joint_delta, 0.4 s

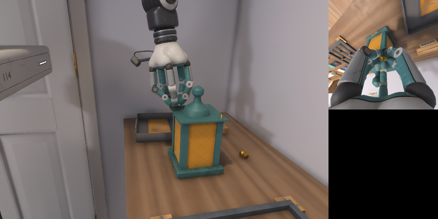R joints -13 20 126 -21 30 27, 503 61 175, 14 -15 -98, 99 8 13, 15, tips 0 -15 145, 14 -4 147, 9 13 146, -9 14 147, -15 -4 146. Torso joints 768. Base. Camera 369 -463 342, 19 92 -34, 98 -19 1

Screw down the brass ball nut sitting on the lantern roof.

R498498503493496992485t500507496i484505491m492487491r509486490l515502491
